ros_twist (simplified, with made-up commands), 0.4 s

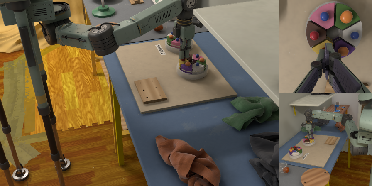R 730 -228 98, 2 0 -100, 16 -99 1, 0. Base. Camera 230 -1540 911, 18 79 -59, 97 -24 -3

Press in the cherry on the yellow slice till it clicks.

twist: {linear: {x: 0.001, y: 0.000, z: 0.044}, angular: {x: 0.00, y: 0.00, z: 0.00}}
gripper: {position: 0.000}
cmd_vel: {linear: {x: 0.000, y: 0.000}, angular: {z: 0.000}}
